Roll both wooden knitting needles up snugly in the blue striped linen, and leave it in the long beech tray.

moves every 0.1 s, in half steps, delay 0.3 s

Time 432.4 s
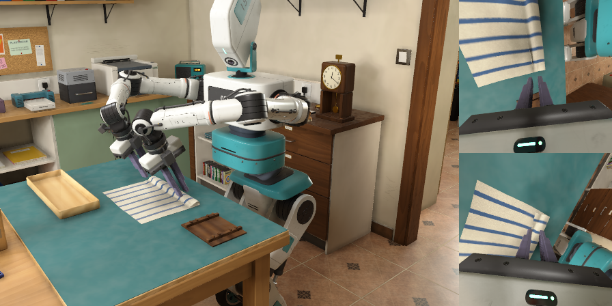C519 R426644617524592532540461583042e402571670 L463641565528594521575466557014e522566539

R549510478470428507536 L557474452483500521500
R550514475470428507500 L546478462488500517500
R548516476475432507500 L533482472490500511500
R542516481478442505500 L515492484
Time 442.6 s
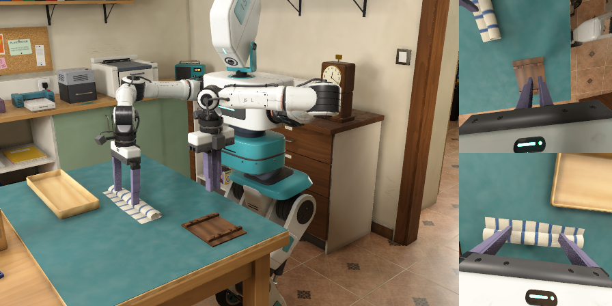C519 R412651581494600496441500581127e407577658 L484631547500600500579500561014e558563534

R511524506
R486520489
R473508479502502499500
R469504475500504500500
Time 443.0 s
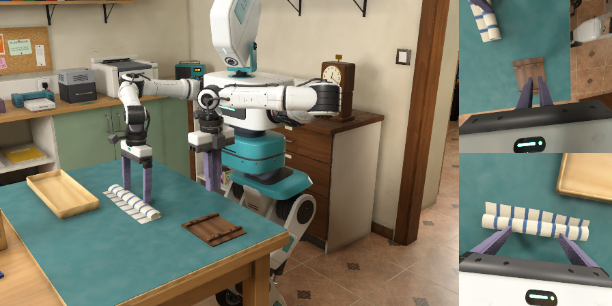C519 R419653586494600495437500578127e405575662 L484631547500600500579500561014e558563534

R464504474500504500500
R464506474500504500500
R467504475500506500500
R477492484
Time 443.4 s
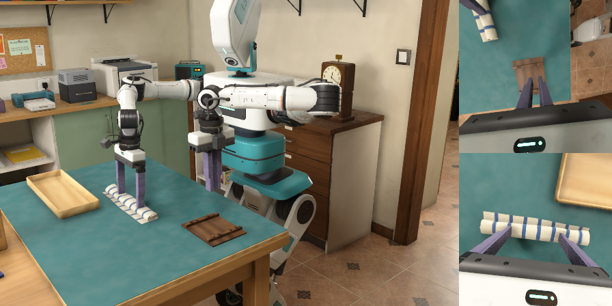C519 R413654581494600496439500579127e407578659 L484631547500600500579500561014e558563534

R494482496498500501500
R521482517498496501500
R542496534500492500500
R531514525
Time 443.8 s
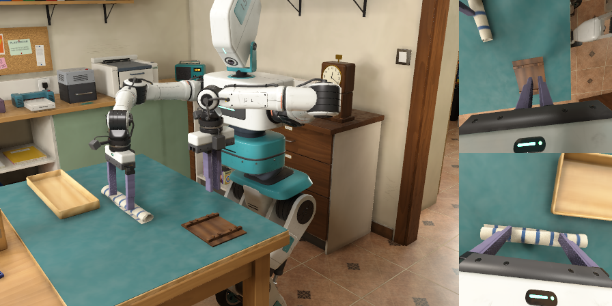C519 R408652577494600496441500580127e409578655 L484631547500600500579500561014e558563534

R509524505
R486518489500502500500
R473506479
R467506475499504498500
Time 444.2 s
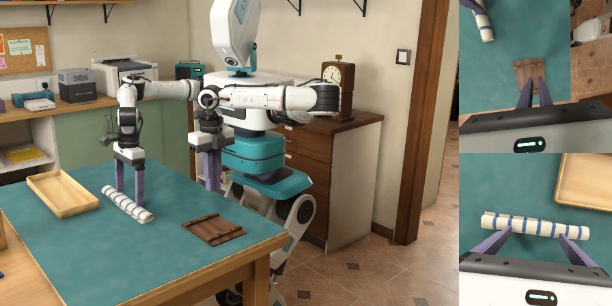C519 R414654582494600496438500578127e407578659 L484631547500600500579500561014e558563534

R464506474
R464506473500504500500
R466504474500504500500
R477492484
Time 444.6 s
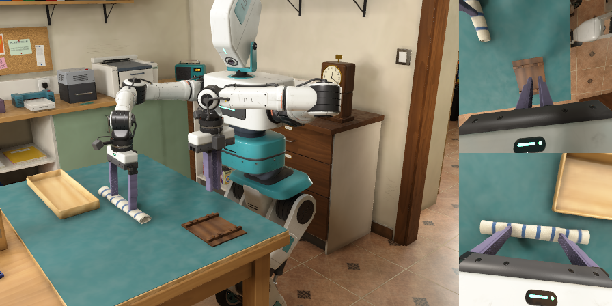C519 R408654578494600496440500580127e408579656 L484631547500600500579500561014e558563534

R489480494
R497480497
hold
hold
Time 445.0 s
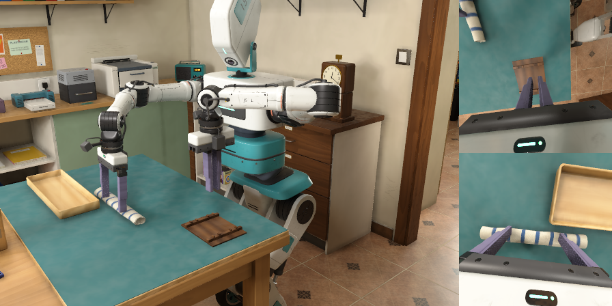C519 R403653574495600496441500581127e412580651 L484631547500600500579500561014e558563534

R499500498
hold
R500498500499506498460
R504488505500538496460
R509476509503572492460
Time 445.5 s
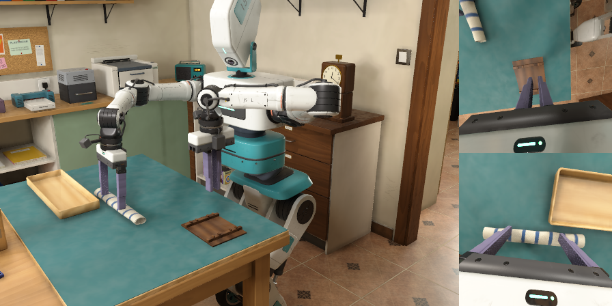C519 R402651573494600496441500581127e412579651 L484631547500600500579500561014e558563534

R511476510503588492460
R510484508502590495461
R506492508500590496500
R505498506501590497500e500490504
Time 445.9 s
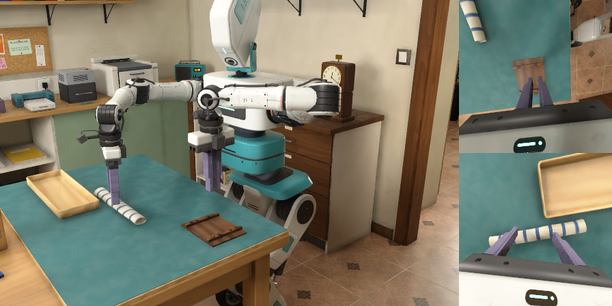C519 R404648574497600498474501597087e412578650 L484631547500600500579500561014e558563534

R504508505501590497500e501492502
R505518502500586500500
R503534503500568500500
R503548501500546500500
